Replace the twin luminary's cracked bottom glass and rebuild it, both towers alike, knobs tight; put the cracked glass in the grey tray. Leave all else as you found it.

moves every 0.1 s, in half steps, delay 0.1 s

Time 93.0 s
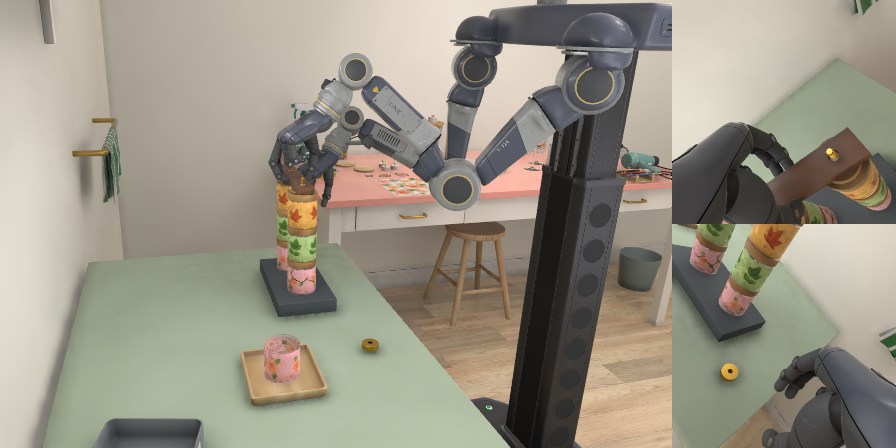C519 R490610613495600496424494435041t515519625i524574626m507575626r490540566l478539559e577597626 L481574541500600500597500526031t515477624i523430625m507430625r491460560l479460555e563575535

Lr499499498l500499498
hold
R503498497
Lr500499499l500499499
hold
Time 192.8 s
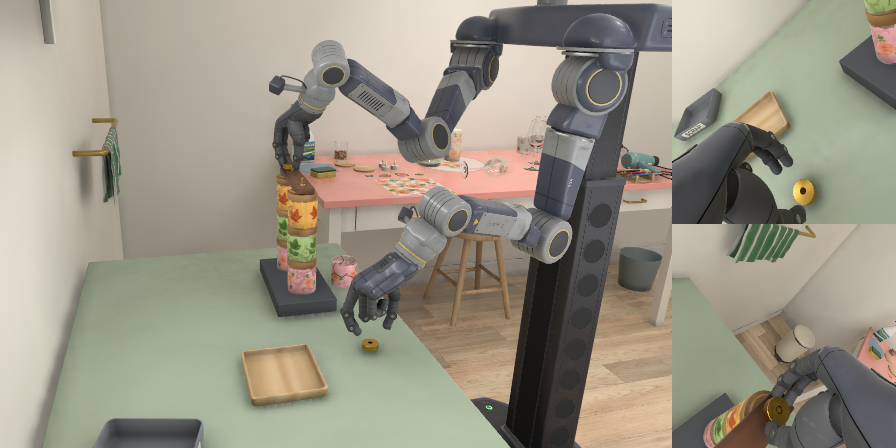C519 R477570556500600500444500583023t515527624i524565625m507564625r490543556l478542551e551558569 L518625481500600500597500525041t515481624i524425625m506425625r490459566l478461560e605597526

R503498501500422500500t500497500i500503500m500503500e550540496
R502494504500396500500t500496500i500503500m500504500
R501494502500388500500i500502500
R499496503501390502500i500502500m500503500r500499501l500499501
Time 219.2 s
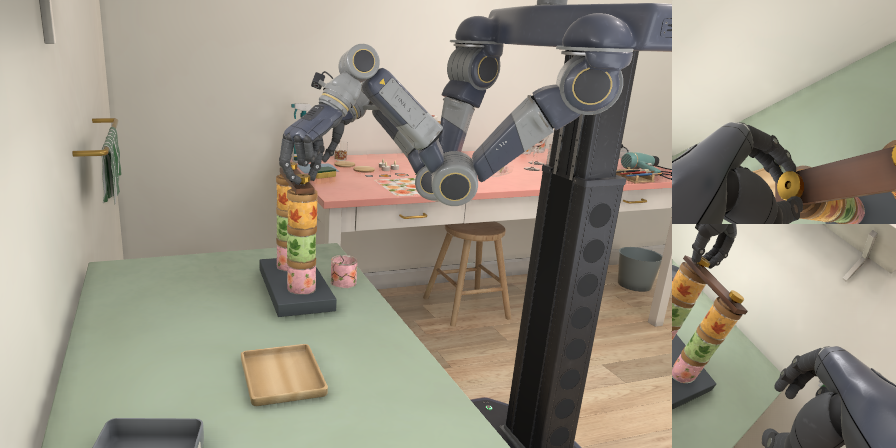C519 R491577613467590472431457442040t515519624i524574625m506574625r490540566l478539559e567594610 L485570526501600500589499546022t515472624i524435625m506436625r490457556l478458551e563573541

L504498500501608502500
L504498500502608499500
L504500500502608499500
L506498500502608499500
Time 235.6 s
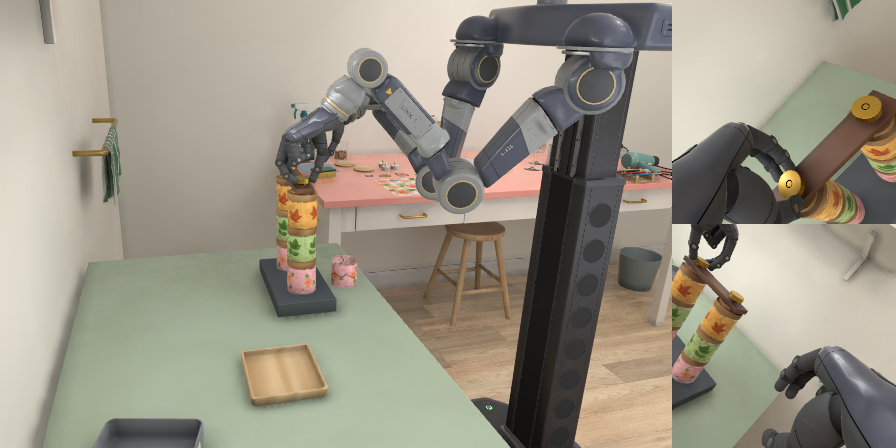C519 R491577612467590472431457442040t515519624i524574625m506574625r490540566l478539559e567593610 L485571526500600500600500496021t516471624i524433625m506436624r490459558l479460553e563575534

L503500503500604500500i499508498m500503499l500499499
L503500503502604499500r499499499
L505498502503594501500r499499499l500499499
L505498502503556501500
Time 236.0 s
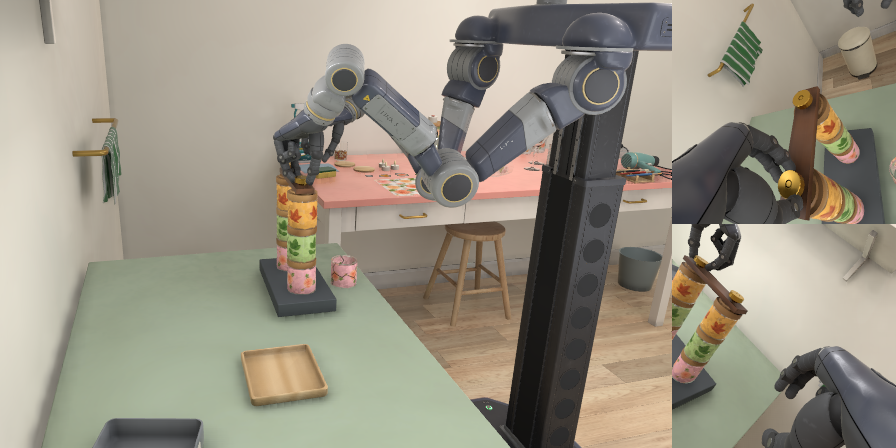C519 R491577612467590472431457442040t515519624i524574625m506574625r490540566l478539559e567593610 L485571526500600500569500427021t516471624i524433626m506436624r490458556l478459551e557569524

L507498501500520500500
hold
hold
L507500501500498500500t498494499i499506499m501501500
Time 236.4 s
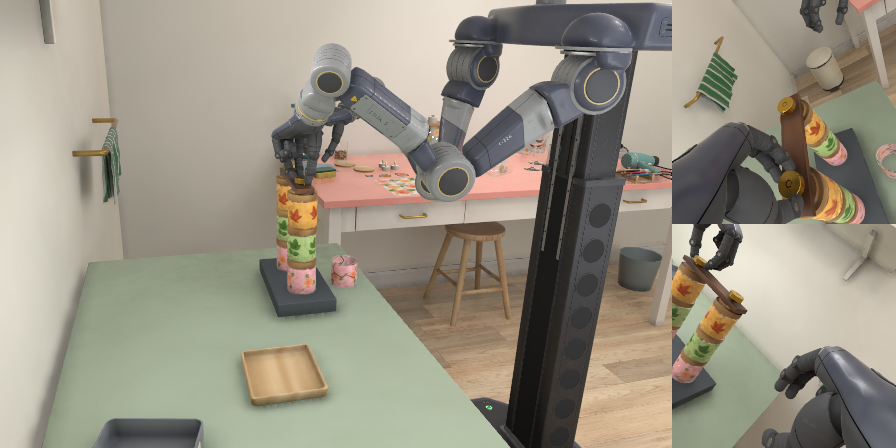C519 R491577613467590472431457442040t515519624i524574625m506574625r490540566l478539559e567593610 L485570526500600500556500417021t517471624i524433626m505436624r490458556l478458551e554565521

Lt499498500i500502500m500501500
L505498502t500501500i500499500m500499500
L505494502499502498500i500501500m500500499
L505486502t500501500i500499500m500499500
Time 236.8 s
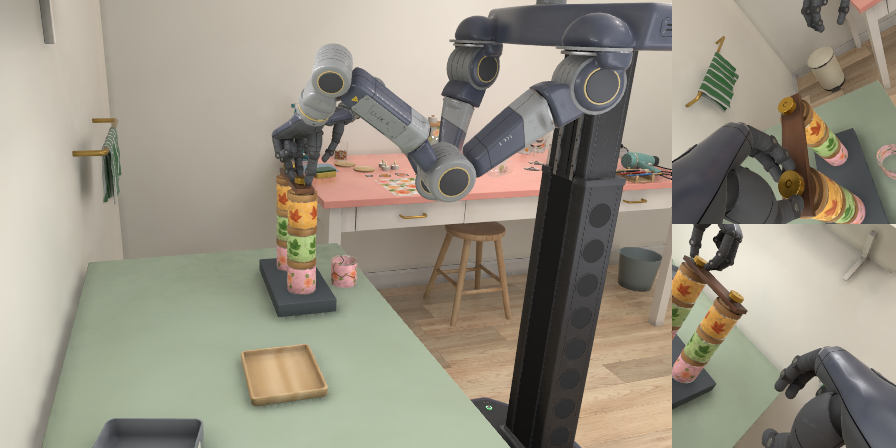C519 R491577613467590472431457442040t515519624i524574625m506574625r490540566l478539559e567593610 L485570526500600500556500417024t517472624i524431626m505435625r490458556l478458551e554565521

L505476502i500501500m500501500e490486506
L508466503502494499500t500505500i500495499m500496499
L510464504503490501500t499514500i500487499m500486500r500502503l500501501
L520480507507480501500t499522500i500479499m501478500r500502506l501502505
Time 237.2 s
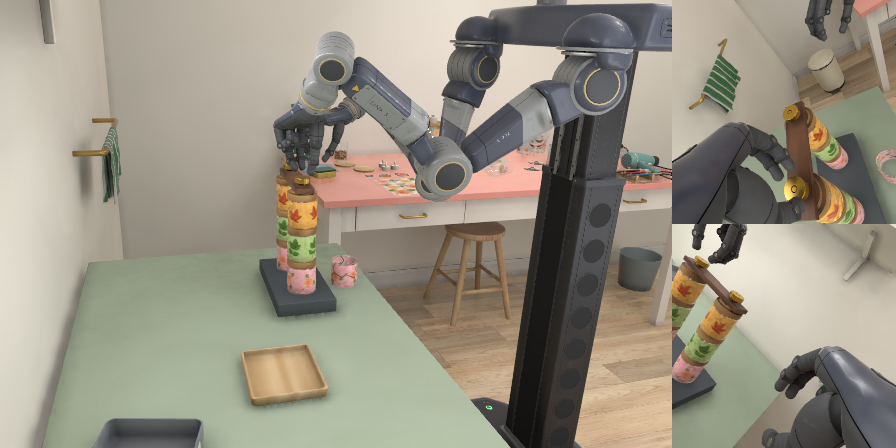C519 R491577613467590472431457442040t515519624i524574625m506574625r490540566l478539559e567594610 L486565527500600501558501418030t517475624i524429626m505432624r490458556l478458551e553563522

L530500514512470502500t499524500i500479500m501476501r500501505l500502504
L537512517514462503500r500500503l501502504
L543514519516458502500r500500502l501502503
L545516520518456501500r500500502l501501503
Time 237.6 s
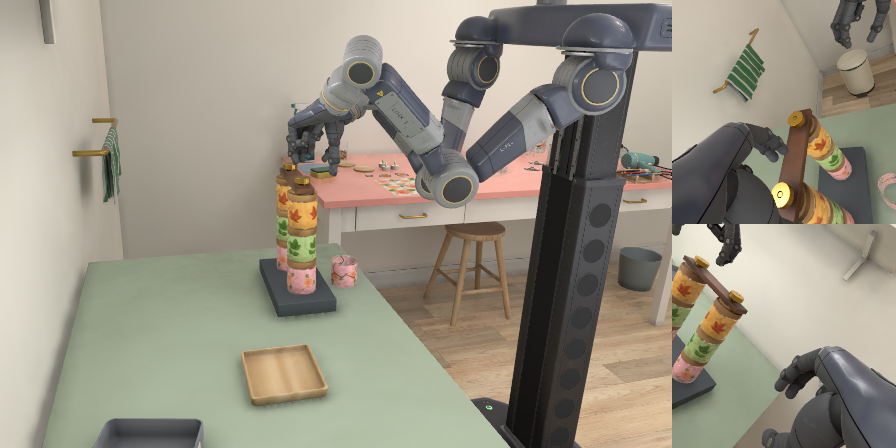C519 R491577612467590472431457442040t515519624i524574625m506574625r490540566l478539559e567594610 L492565530497599510575509435079t515500625i524406626m506406626r490460562l478461556e558570527

L545516520518456501500r500500502
L544516518516456502500r500500502
L543518519516456502500r500500502l500499501
L543520519516456502500r500500502
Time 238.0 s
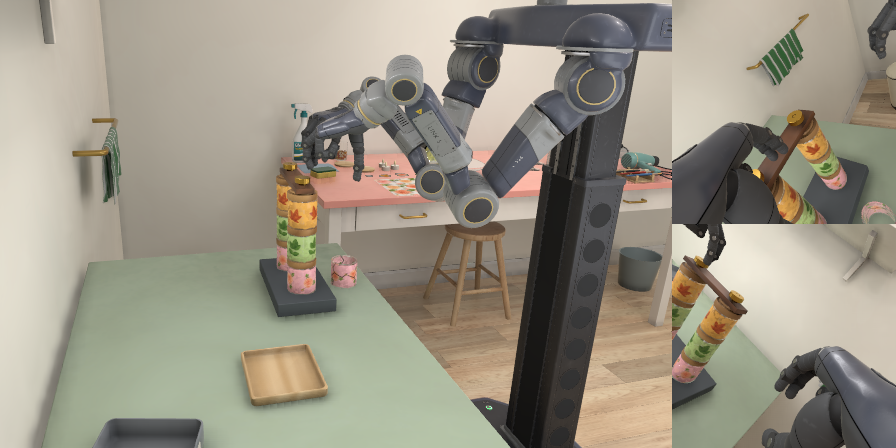C519 R491577613467590472431457442040t515519624i524574625m506574625r490540566l478539559e567594610 L502568535490597521592517466082t515502624i524405626m506405626r490460564l479462558e570582533

L540522518518456501500l500499501
L537526517518458501500
L535528516516456502500
L532530515516456502500
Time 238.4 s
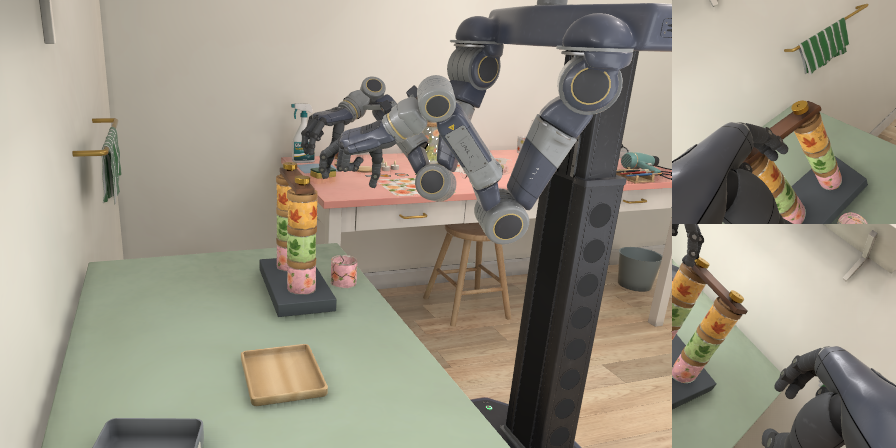C519 R491577613467590472431457442040t515519624i524574625m506574625r490540566l478539559e567594610 L509573539481594528598520496082t515502624i524405626m506405626r490460566l479461559e588591536

L531534513518456501500
L529538512518456501500
L524540511518456501500
L521542509518456501500
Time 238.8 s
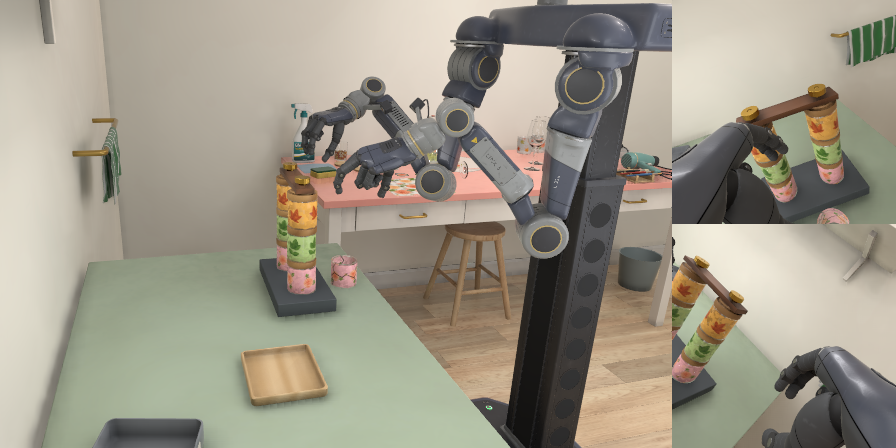C519 R491577613467590472431457442040t515519624i524574625m506574625r490540566l478539559e567594610 L515581542469590531591520536082t515502624i524405626m506405626r490460566l479461560e608597532

L519544509516456502500
L518546508517456504500
L518546508519454503500
L516548508518454501500
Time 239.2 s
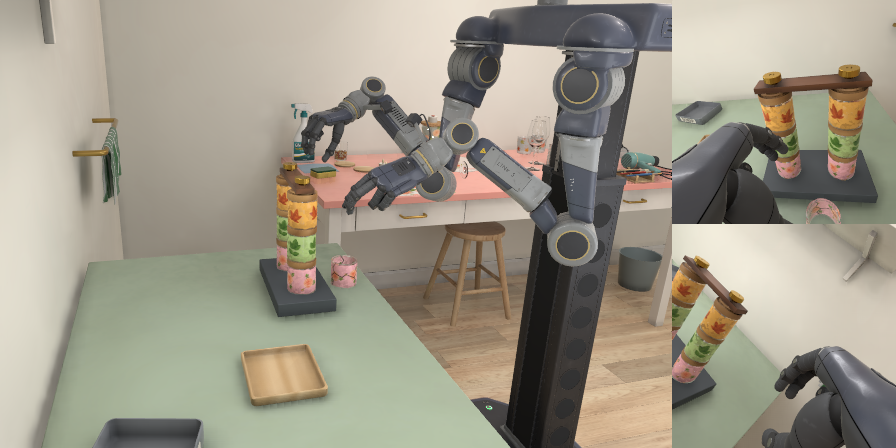C519 R491577612467590472431457442040t515519624i524574625m506574625r490540566l478539559e567594610 L519591544456585530574515566082t515502624i524405626m506405626r490460566l479461560e620598523

L516548508518456501500
L516546508518456501500
L515544509516458502500
L508544510513466501500
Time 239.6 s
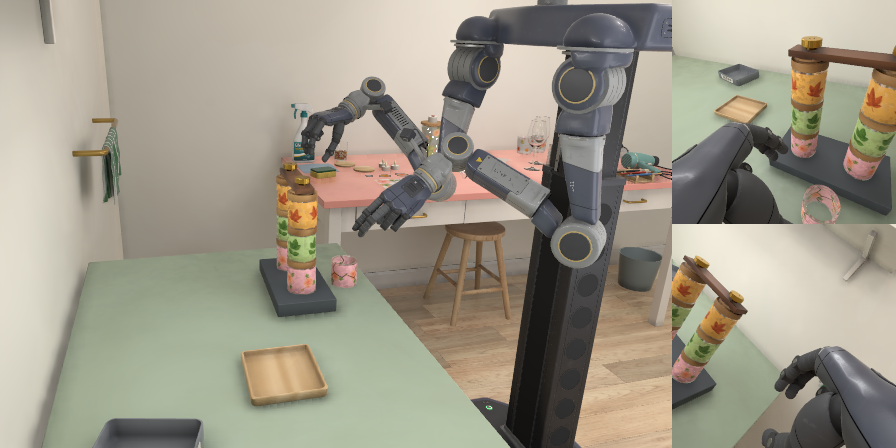C519 R491577612467590472431457442040t515519624i524574625m506574625r490540566l478539559e567594610 L521602546446581524548505588082t515502624i524405626m506405626r490460566l479461560e622598520

L499542509509474501500
L492532506505486502500
L489522505503496501500
L494512502502498499500
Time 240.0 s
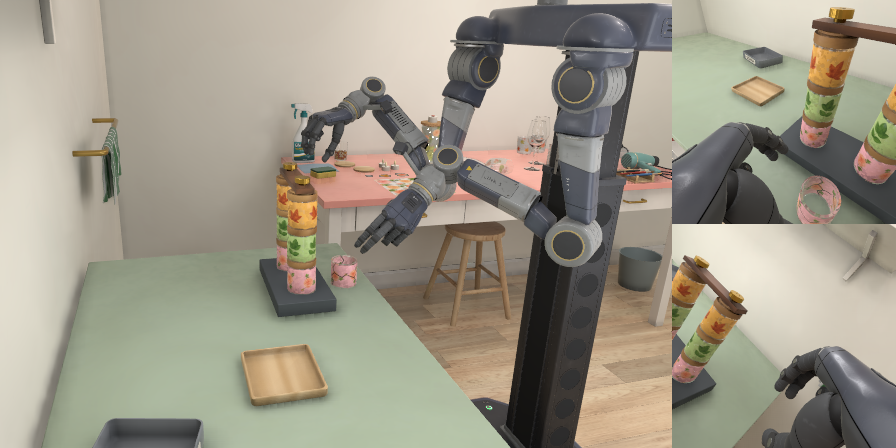C519 R491577613467590472431457442040t515519624i524574625m506574625r490540566l478539559e567594610 L520610547441579520533501594082t515502624i524405626m506405626r490460566l479461560e620598521

hold
hold
L496506502
L490516502
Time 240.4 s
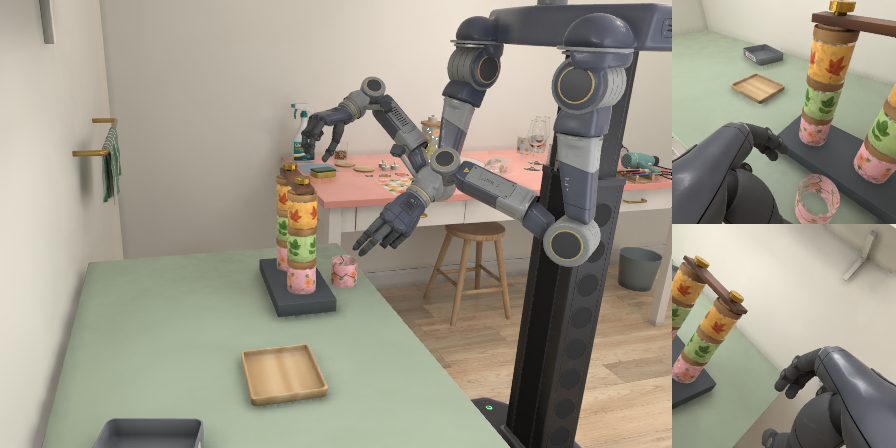C519 R491577613467590472431457442040t515519624i524574625m506574625r490540566l478539559e567594610 L520611548442579520532500595082t515502624i524405626m506405626r490460566l479461560e620598522

L483528505
L477536507
L473538509
L473538509t500496500i500504500m500504500
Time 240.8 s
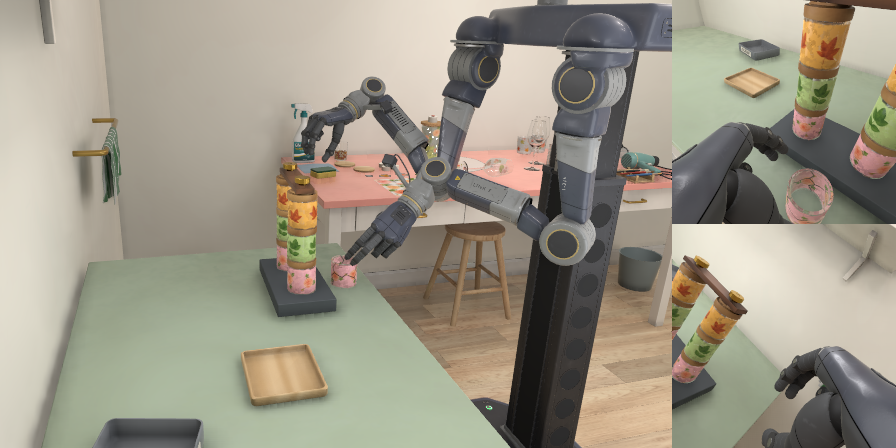C519 R491577613467590472431457442040t515519624i524574625m506574625r490540566l478539559e567594610 L515618549442579520532500595082t515502624i524405626m506405626r490460566l479461560e618598524

L477532507t500495500m500505500
L483526505i500504500
L487518505t499500500i499500500m500500499
L493512503t500495500i500503500m500503499r500500499l500500499
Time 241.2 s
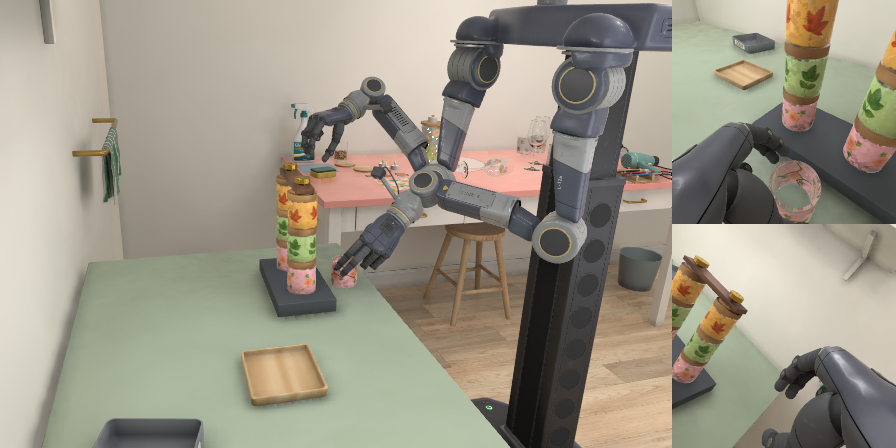C519 R491577613467590472431457442040t515519624i524574625m506574625r490540566l478539559e567594610 L510625551442579520532500595073t515497625i524409625m506409625r490460566l479461560e615598527

L498506501t500497500m500502500r501500500l501500500
Lt500495500m500503500r500500499
Lt500501500i500499500m500500501r500500501l500500501
Lt500501500i500500499
R504498500 Lt500497500i500504500m500504500
R512496502500496500500 Lt500489500i500512500m500512500
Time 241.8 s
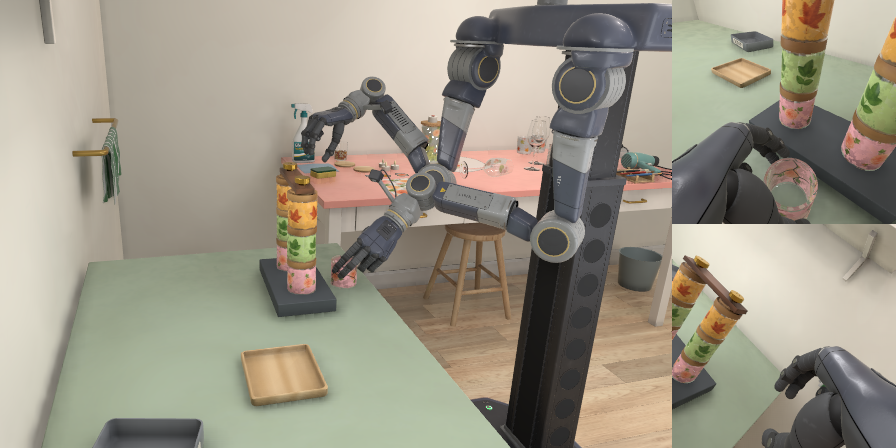C519 R491577613467590472431457442040t515519624i524574625m506574625r490540566l478539559e567594610 L509626551442579520532500595068t515494625i524411625m506411626r490460566l479461560e615598527

R526492504500494500500 L502498499t500489500i500513501m500512500
R548486510500490500500 L502488499t500489500i500512500m500512500
R564482514500486500500 L502474499t500497500i499500500m500500499r500500499l501500499
R562482513502486499500e500502520 L504468498t501489499i499501499m500502498r500500497l501500497
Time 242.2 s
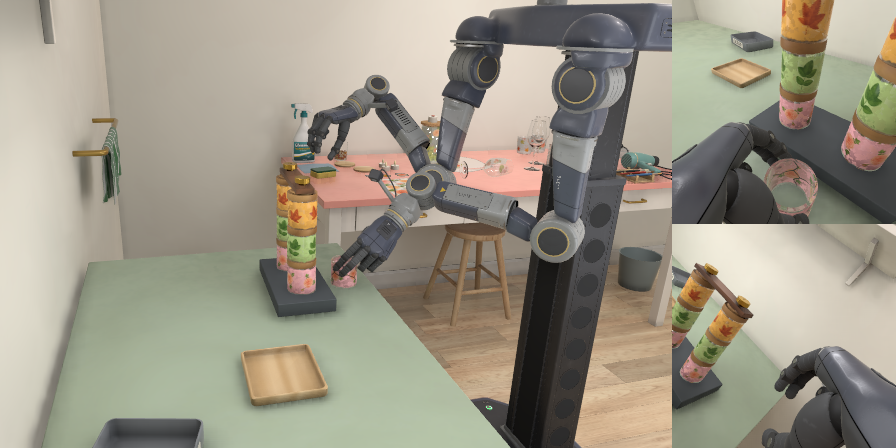C519 R496576614468590471433457439040t515519624i524574625m506574625r490540566l478539559e567594611 L509625551442579520532500595053t515489625i524421626m506421626r490460566l478461560e615598527

R552484511502488499500e502504525 L504466494t502482498i499504499m500505498
R548486510500488500500e508508534 L503466492i500507499r500500497l501500497
R548486510500488500500e518510549 L503468492t501482497i500511499m500510498r500500497l500500497
R545488509500490500500e526510556 L507472486i499511499m500511498r500500497
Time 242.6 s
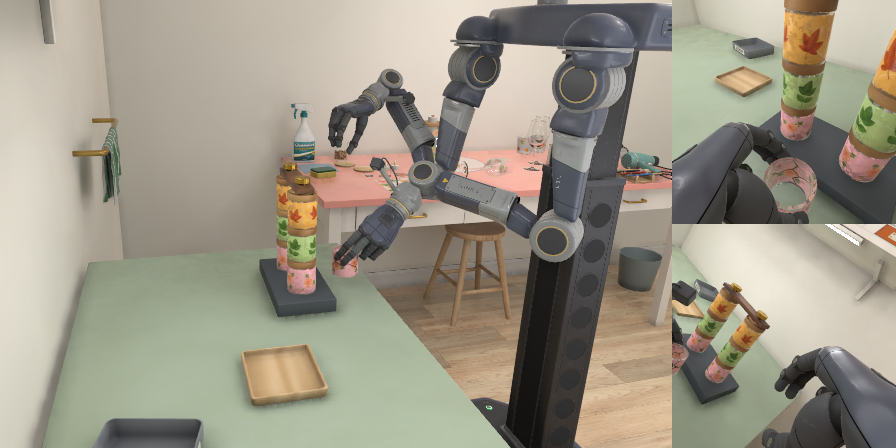C519 R508572616471590468440457433040t515519624i524574625m506574625r490540566l478539559e568595616 L509618550442579520532500595052t515487625i524419625m506419625r490460563l479461557e614598528

R540490507499490498500e528508551 L512476478r500500497l500500498
R537490506499492498500e526504547 L514480472r500500497l500499498
R537488506500492500500e526502546 L514480470
R538488508500492500500e527502543 L514480470i499509499m500509498r500499498l500499498
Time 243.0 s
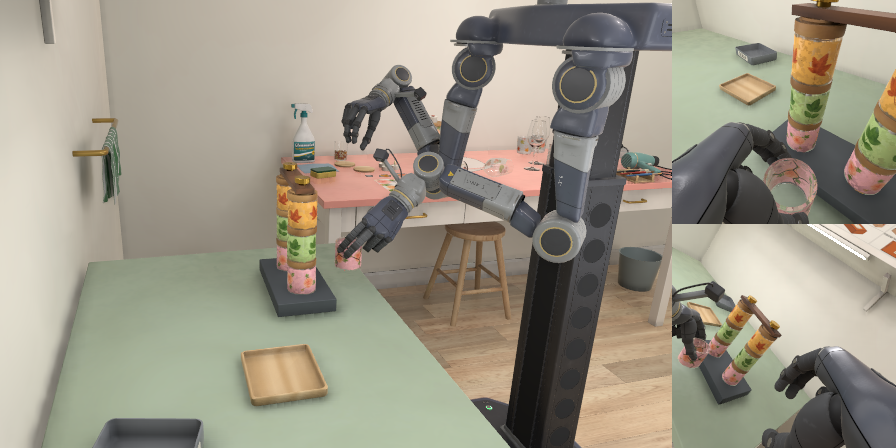C519 R517570618474591467444458428040t515519624i524574625m506574625r490540566l478539559e574597628 L511613546442579520532500595051t515487624i524421625m506420625r490460560l479460554e616598526

R539488510500490500500e527500543 L515478468
R541488509500490500500e529498542 L517476458
R542490508500492500500e530496541 L520474450r500499498l500499499
R542490508499492498500e531496539 L523474447
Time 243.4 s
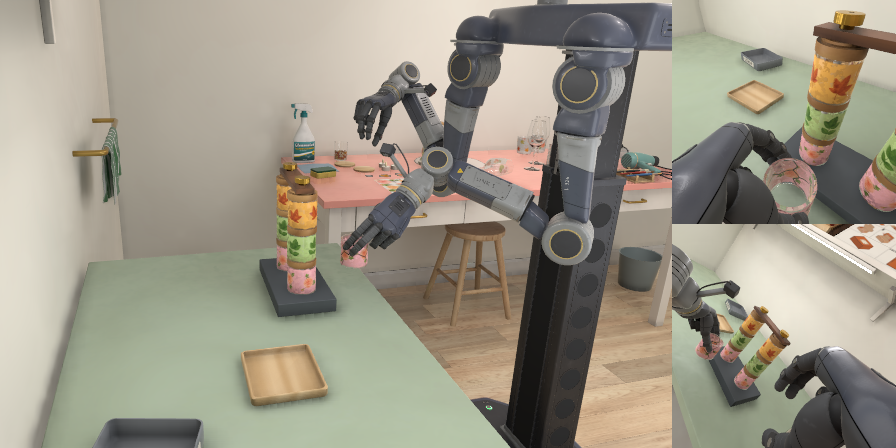C519 R525567620476590465450457425040t515519624i524574625m506574625r490540566l478539559e580596637 L514608538442579520532500595051t515487624i524421625m507420625r490459558l478459552e619598523

R535490507499492498500e527494534 L529466434
R528492505500492500500e522494526 L535458418r499498499
R519494503e513496516 L538454408
L538452408e530494488
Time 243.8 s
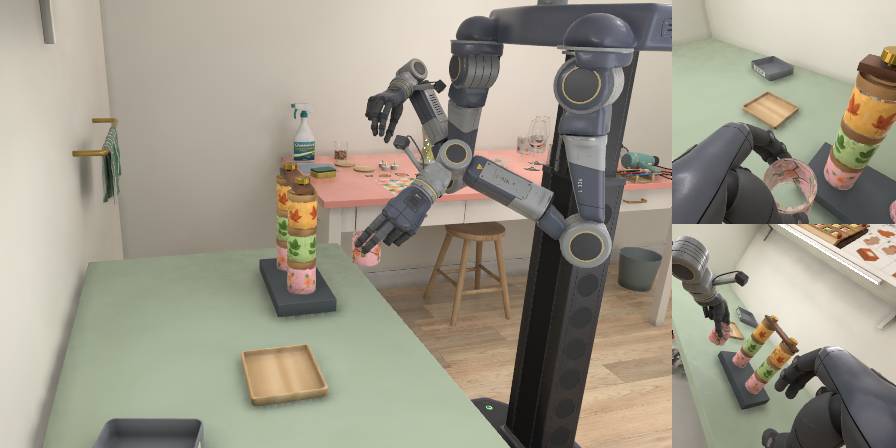C519 R533565622478590463454457422040t515519624i524574625m506574625r490540566l478539559e586595644 L520601524442579520532500595051t515487624i524421625m507420625r490458556l478458551e626597519

L538452408e524496494
L538454410
R503500501 L536456415
L532460426
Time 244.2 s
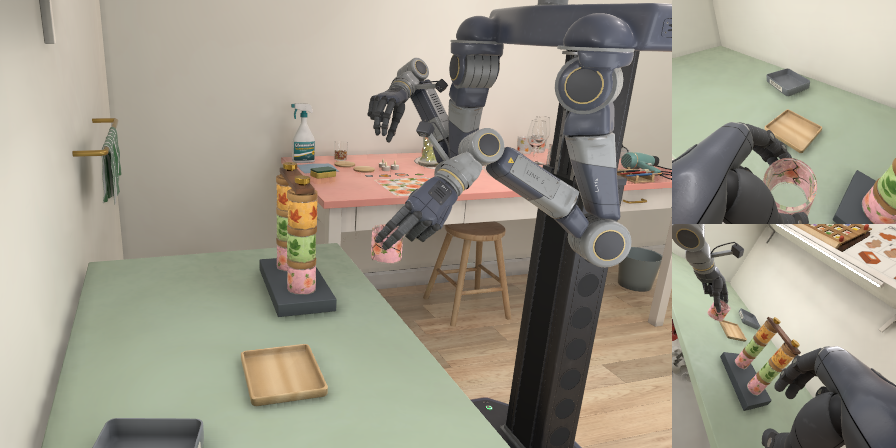C519 R534565622479590463455457422040t515519624i524574625m506574625r490540566l478539559e587595645 L528591503442579520533500595051t515487624i524421625m507420625r490457556l478458551e631596519

L524470444
L516482465
L508492484
hold
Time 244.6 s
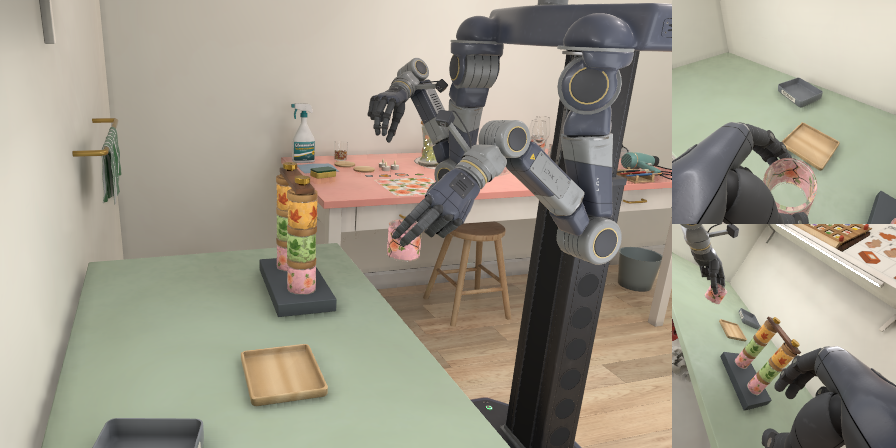C519 R534565622479591463455457422040t515519624i524574625m506574625r490540566l478539559e587595645 L533584491442579520533500595051t515487624i524421625m507420625r490457556l478458551e628597523

hold
hold
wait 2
L501500502
hold
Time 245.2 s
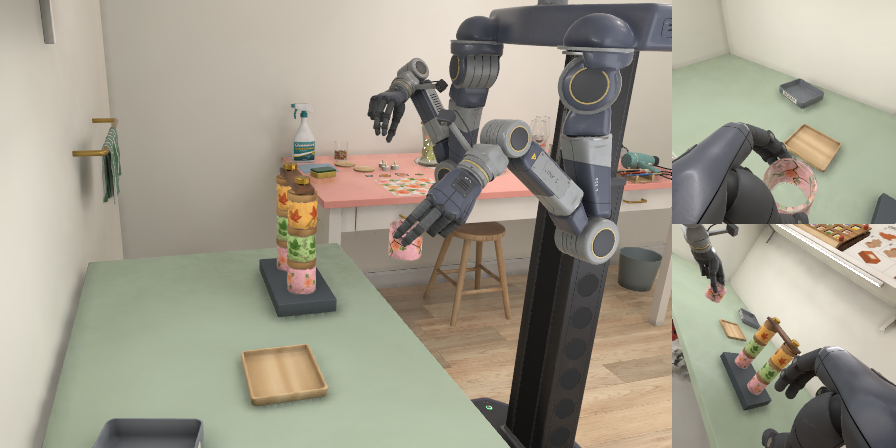C519 R534565622479591463455457422040t515519624i524574625m506574625r490540566l478539559e587595645 L533584490442579520532500595051t515487624i524421625m507420625r490457556l478458551e627597523

hold
R504500500
Lt502481498 B504505500
B513514500
B524525499
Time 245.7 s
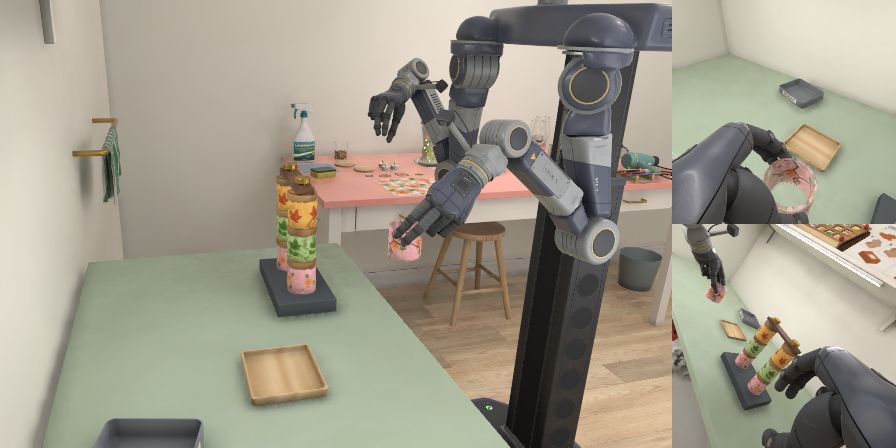C519 R534565622479590463455457422040t515519624i524574625m506574625r490540566l478539559e586595644 L533584490442579520532500595051t515487624i524421625m507420625r490457556l478458551e627597523

B532534499
R492500486 B537540499
B539541499
B537538499
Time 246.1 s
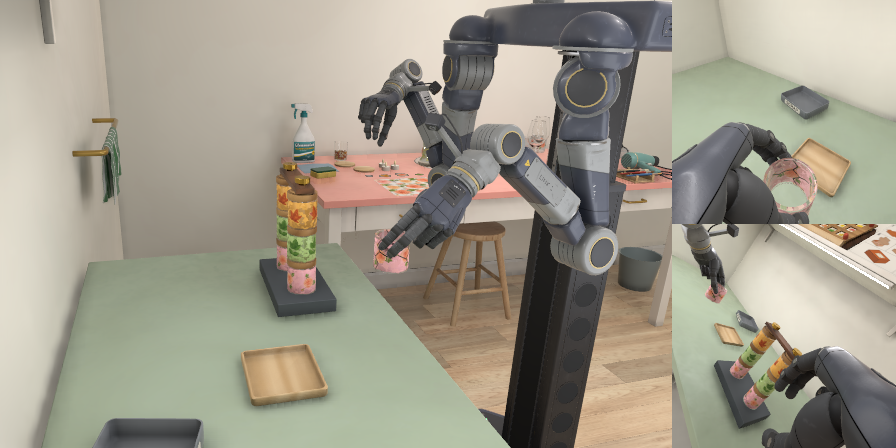C519 R525565604478590463454457422040t515519624i524574625m506574625r490540566l478539559e578595627 L524584473442579520532500595051t515487625i524421625m507420625r490457556l478458551e618597506

B530532500
B522524500
B512513500
hold
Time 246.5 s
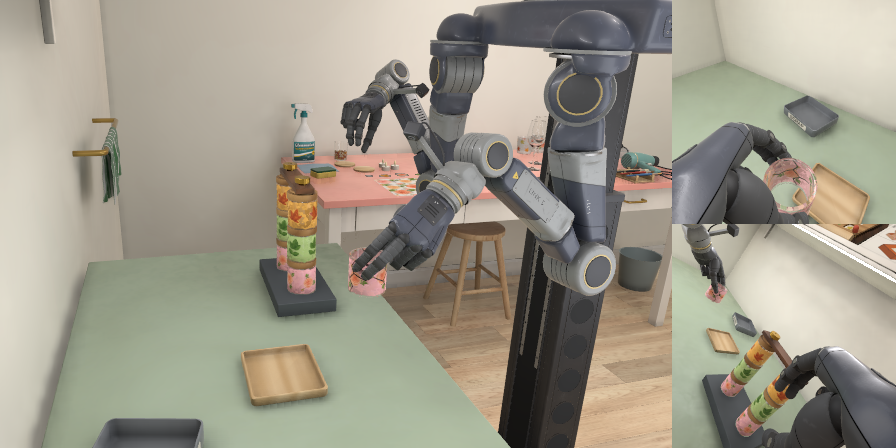C519 R515565586479591464454458422040t515519624i524574625m506574625r490540566l478539559e569595609 L514585454442579520533500595051t515487625i524421625m507420625r490457556l478458551e609597488

hold
hold
hold
hold
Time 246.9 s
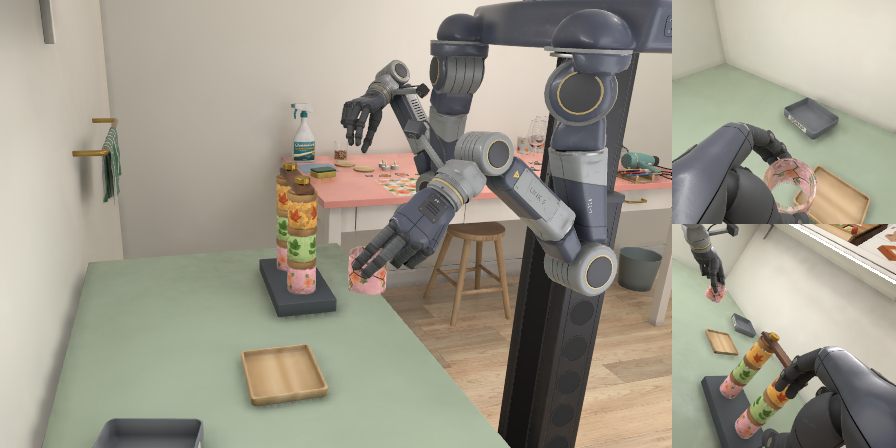C519 R516565587478590463454457422040t515519624i524574625m506574625r490540566l478539559e568595608 L514584455442579520533500594051t515487625i524421625m507420625r490457556l478458551e609597487

hold
hold
hold
hold
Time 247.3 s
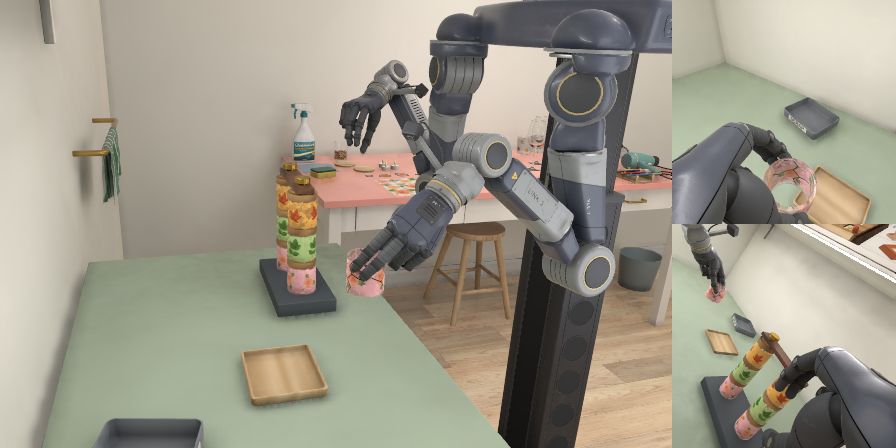C519 R515565585479591463454458422040t515519624i524574625m506574625r490540566l478539559e568595608 L514584454442579520533500595051t515487625i524421625m507420625r490457556l478458551e608597487

R503504501 L503502501e498504501
R502516499e500516500 L502516499e498516501
R501530497e500532500 L502532499e498532501
R502544499e500542496 L502544499e506540498
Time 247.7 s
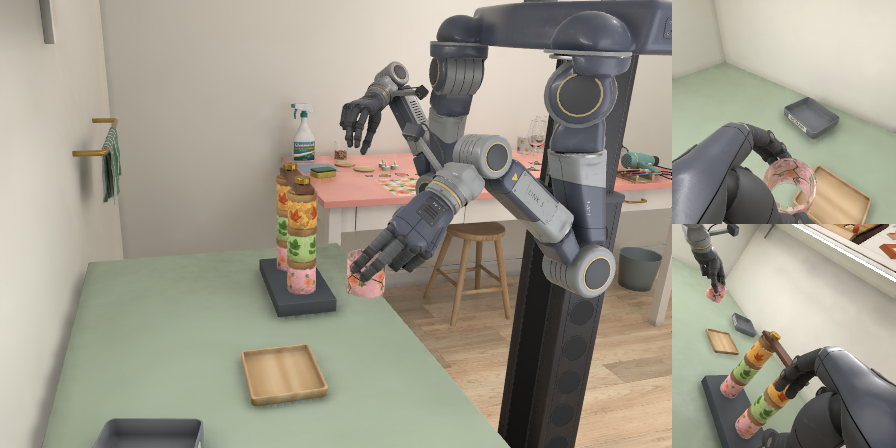C519 R515567586478591463454457422040t515519624i524574625m506574625r490540566l478539559e568597608 L514586454442579520533500595051t515487625i524421625m507420625r490457556l478458551e609599487

R503552501e503546486 L502552499e514540492
R503546501e502544490 L503546501e509540496
R502540499e501540497 L503540501e502540499
R502538499e499540503 L502536499e498540501
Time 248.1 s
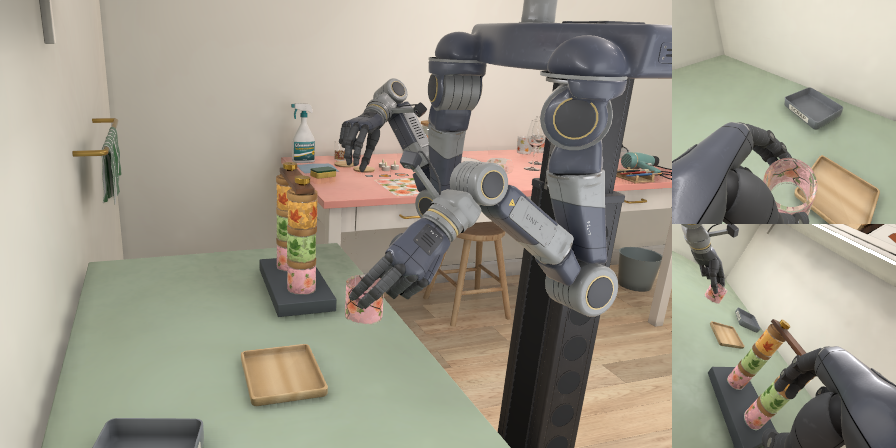C519 R515578586478590463454457422040t515519624i524574625m506574625r490540566l478539559e569607606 L514597454442579520533500594051t515487625i524421625m507420625r490457556l478458551e611607486

R503534501e499538507 L502534499e493542503
R503524501e496534521 L503524501e480542510
Re496518517 Le485524506
hold
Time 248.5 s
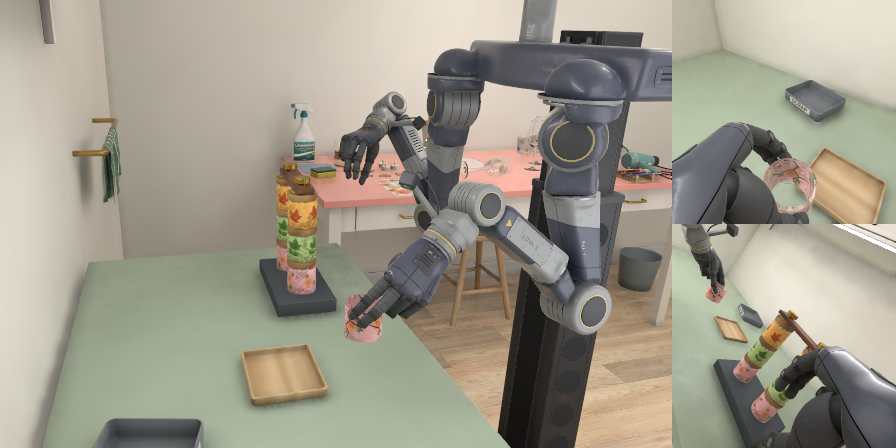C519 R515585586478591463454457422040t515519624i524574625m506574625r490540566l478539559e568615608 L514604454442579520533500595051t515487625i524421625m507420625r490457556l478458551e609616487

hold
hold
hold
L492500492500498500500
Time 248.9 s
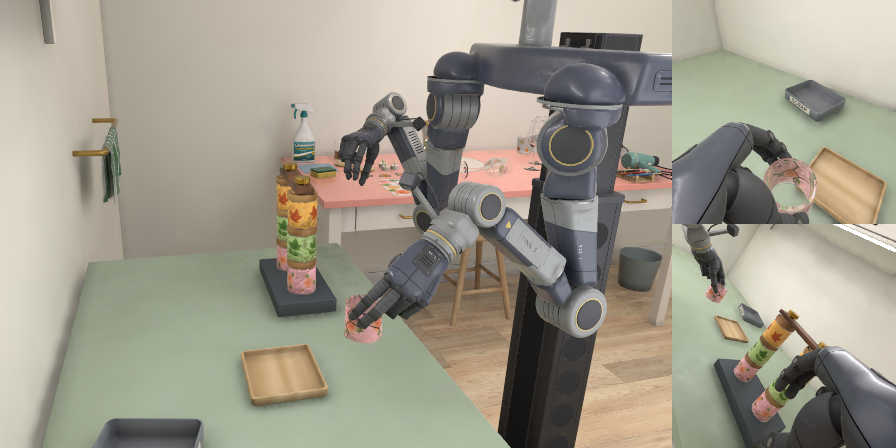C519 R515585586478591463454457422040t515519624i524574625m506574625r490540566l478539559e568615608 L514604454442579520533500595051t515487625i524421625m507420625r490457556l478458551e608617487

L480500484
L462498472500494500500
L444498460500492500500
L429498450500490500500
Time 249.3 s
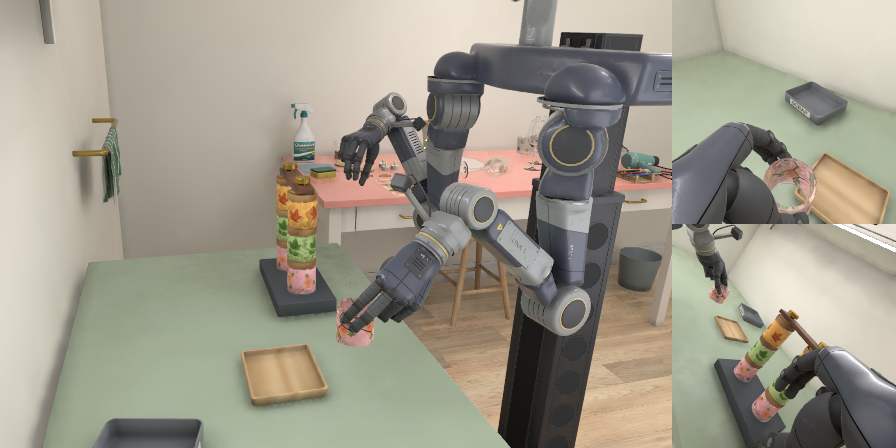C519 R515585586478590463454457422040t515519624i524574625m506574625r490540566l478539559e568615608 L509604451441579519530500595051t515487625i524421625m507420625r490457556l478458551e600618491

L421496442498488501500
L418496439498488501500
L418496439500488500500
L418496439501486502500
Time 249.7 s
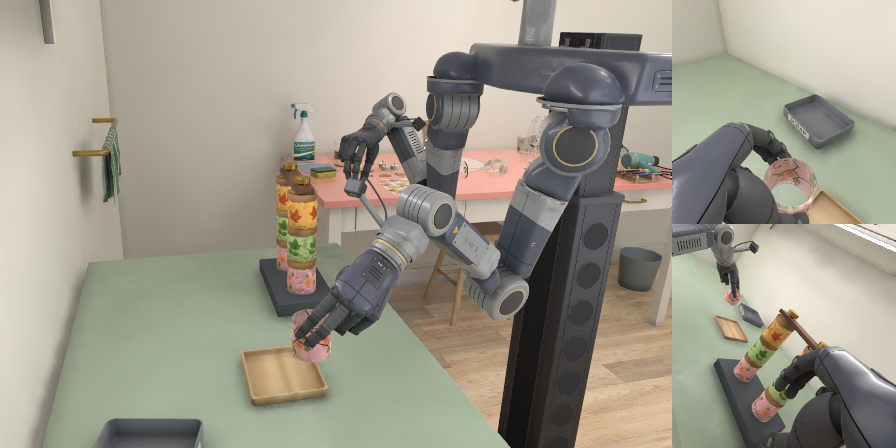C519 R515585586478591463454457422040t515519624i524574625m506574625r490540566l478539559e568615608 L492604438440579514523500597051t515487625i524421625m507420625r490457556l478458551e574613498

L418496439499486503500
L418496439498488501500
L416496440498488501500t501481497i500509499m499509499
L416496440498486501500
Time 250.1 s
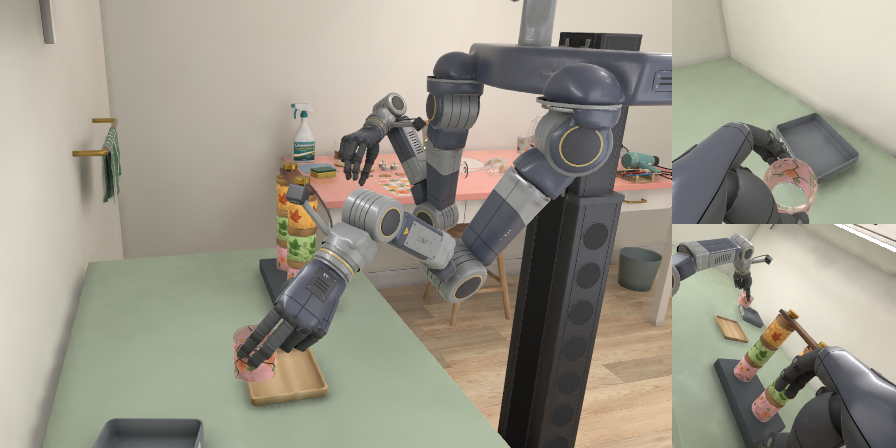C519 R515585586478590463454457422040t515519624i524574625m506574625r490540566l478539559e568615608 L473603425439579509514499599051t515487625i524421625m507420625r490457556l478458551e554604496

L419498441498486501500
L422500444499488503500
L428506448501488502500
L449524461500490500500
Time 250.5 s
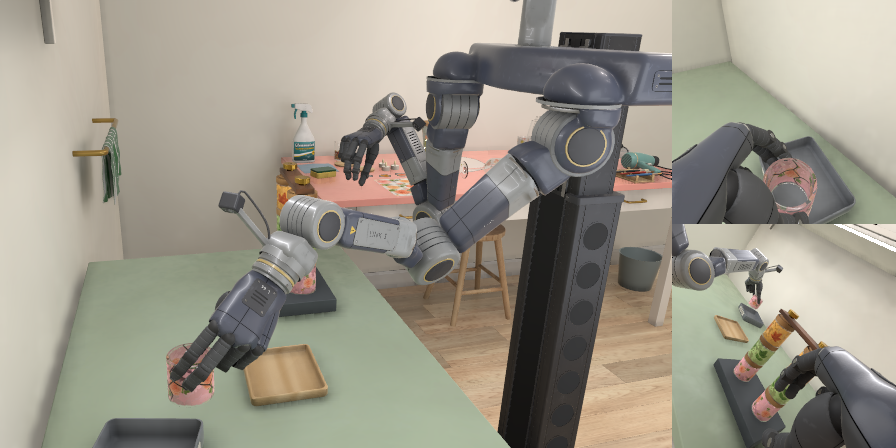C519 R515585586478590463454457422040t515519624i524574625m506574625r490540566l478539559e568615608 L454603412439579503505500600051t515487624i524421625m506420626r490457556l478458551e540592488

L470540476498494501500
L487540490
L498530496
L503516501
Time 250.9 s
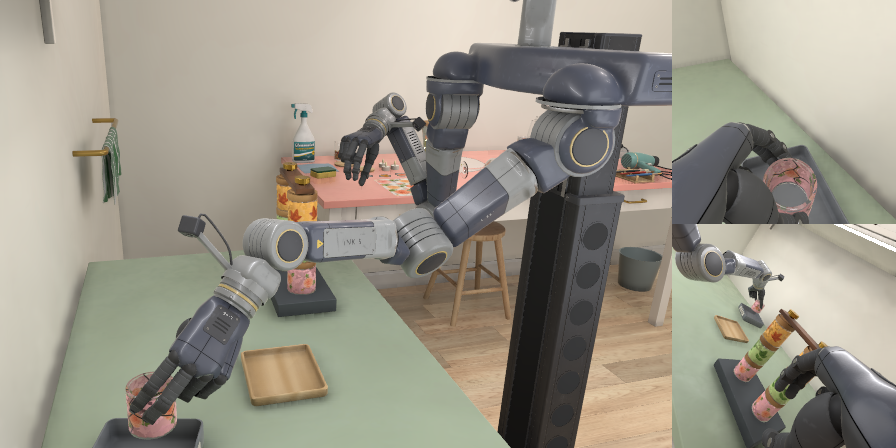C519 R515585586478590463454457422040t515519624i524574625m506574625r490540566l478539559e568615608 L446610405439579500501500600051t515487624i524421625m506420626r490457556l478458551e537587481

L503504501
hold
hold
L503508501
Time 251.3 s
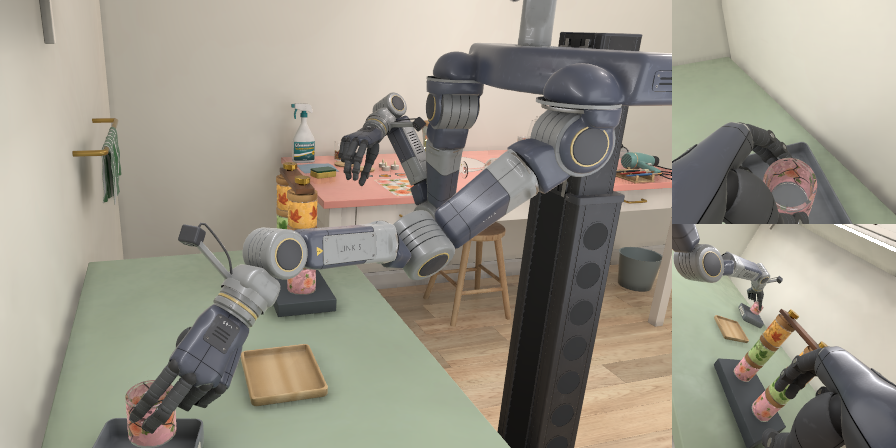C519 R515585586478591463454457422040t515519624i524574625m506574625r490540566l478539559e568615608 L446612405439579500501500600051t515487624i524421625m506420626r490457556l478458551e537588481

L503520503
L505532502
L504540500499498498500
L503540501
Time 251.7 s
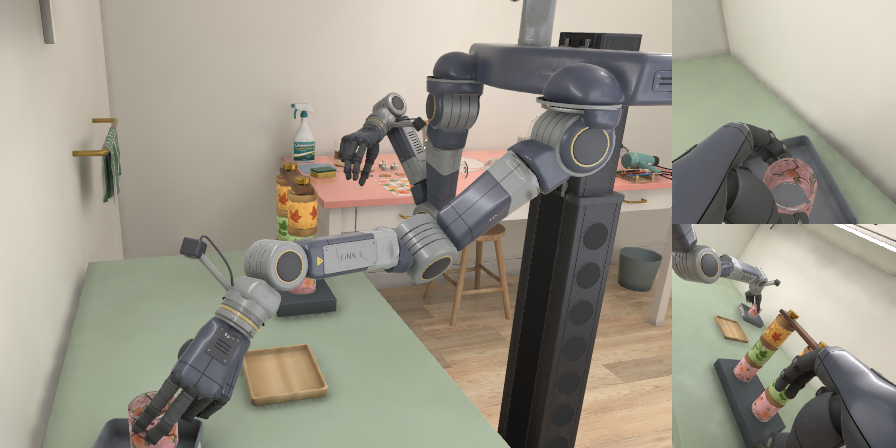C519 R515585586478591463454457422040t515519624i524574625m506574625r490540566l478539559e568615608 L446618406439579500500500600051t515487624i524421625m506420626r490457556l478458551e539589481

L503532501500500500500
L504522500
L504512498
L502504499
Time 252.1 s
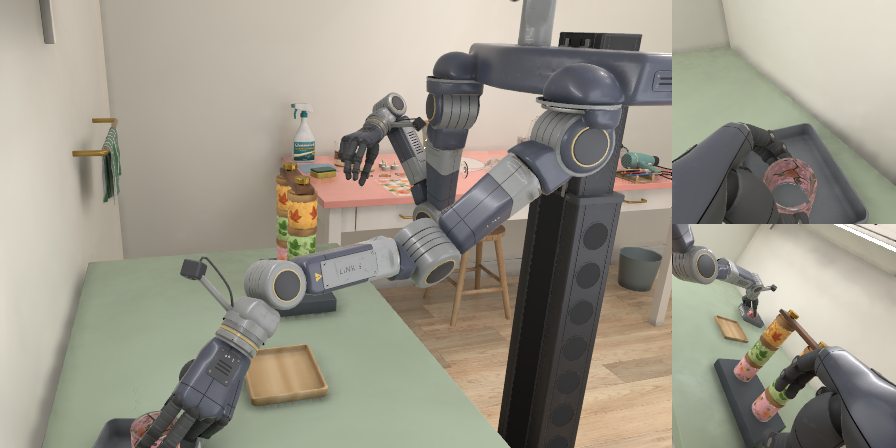C519 R515585586478591463454457422040t515519624i524574625m506574625r490540566l478539559e568615608 L446625406439580500500500600051t515487624i524421625m506420626r490457556l478458551e540591481

hold
hold
R502500499 L503500501500498500500t501491499i499505499m500505499
Lt500499500i500501500m500501500
Lt500501500i500498500m500498500
